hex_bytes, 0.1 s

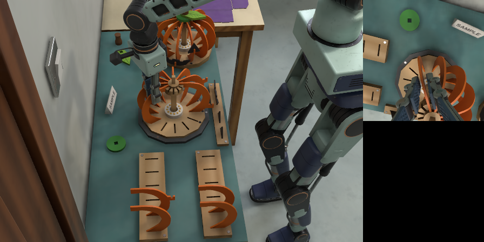R -72 915 874, 6 100 2, -55 1 84, 16. Base. Camera 1848, 1 76 65, 100 -1 0

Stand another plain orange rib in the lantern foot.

7FC8007CD800800800E24800800800
